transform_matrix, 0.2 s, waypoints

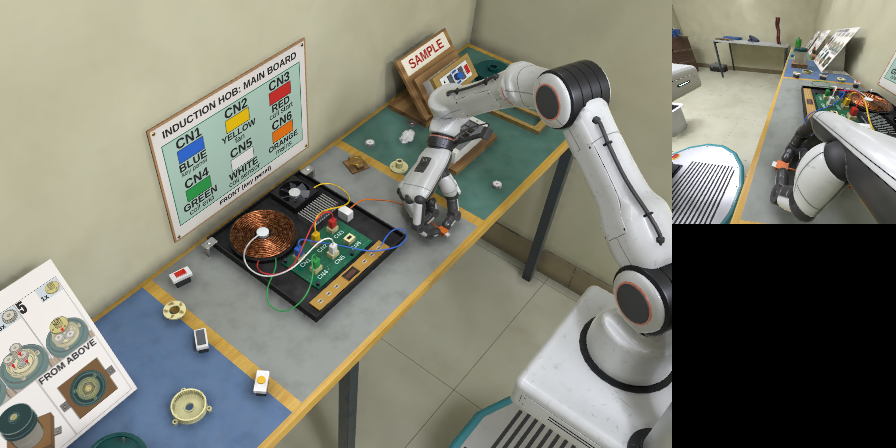R 525 -93 2, -49 10 -87, 19 98 0, 1, tips 25 49 154, 26 82 156, 9 62 93, -14 57 83, -30 58 75. Base. Camera 10 858 1153, 45 -52 -73, -75 -66 0
matrix: -0.851 0.195 -0.488 0.525 0.168 0.981 0.098 -0.093 0.498 0.001 -0.867 0.002; gripper: 0.001; thumb: 0.025 0.049 0.154; index: 0.026 0.082 0.156; middle: 0.009 0.062 0.093; ring: -0.014 0.057 0.083; little: -0.030 0.058 0.075
base: 0.000 0.000 0.000

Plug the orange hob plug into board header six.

matrix: -0.892 0.182 -0.413 0.529 0.166 0.983 0.076 -0.089 0.420 0.000 -0.908 0.026; gripper: 0.000; thumb: 0.025 0.054 0.151; index: 0.027 0.076 0.153; middle: 0.009 0.062 0.090; ring: -0.014 0.059 0.081; little: -0.030 0.058 0.073
